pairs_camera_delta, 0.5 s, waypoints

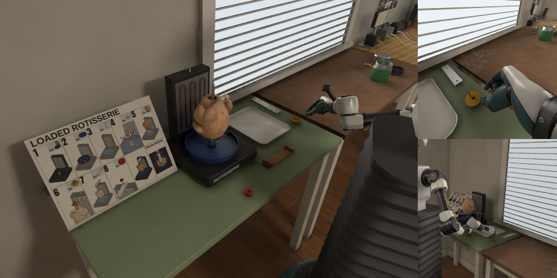R 458 -125 1380, -58 41 70, 40 -61 69, 6, tips 15 31 123, 16 60 124, 6 43 73, -10 40 65, -21 39 59. Base. Camera 1609, 1 -80 -60

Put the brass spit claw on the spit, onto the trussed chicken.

position x=+9 y=+15 z=+3 rotation rx=-4.5 ry=-1.0 rz=+1.2 grip=+6 thumb thumb_x=-1 thumb_y=-3 thumb_z=+1 index index_x=-1 index_y=+5 index_z=+2 middle middle_x=+0 middle_y=+0 middle_z=+1 ring ring_x=+0 ring_y=+0 ring_z=+1 little little_x=-1 little_y=+0 little_z=+1 | base forward=+0 left=+0 turn_left=+0.0
